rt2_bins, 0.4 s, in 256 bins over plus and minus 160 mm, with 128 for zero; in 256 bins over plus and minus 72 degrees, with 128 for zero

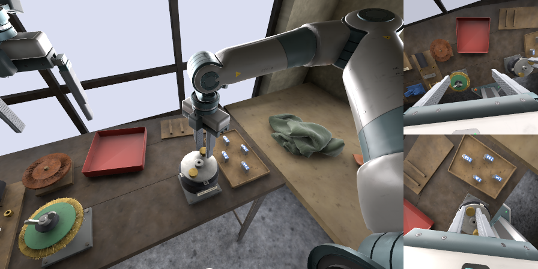R 480 -138 943, 0 0 -100, -88 -48 0, 32. L 519 199 1123, 0 0 -100, 0 -100 0, 128. Base. Camera 133 -23 1387, 67 -20 -72, -29 -96 0

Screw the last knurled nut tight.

0 128 128 128 128 128 215 192 128 128 128 128 128 128 0 128 128 128
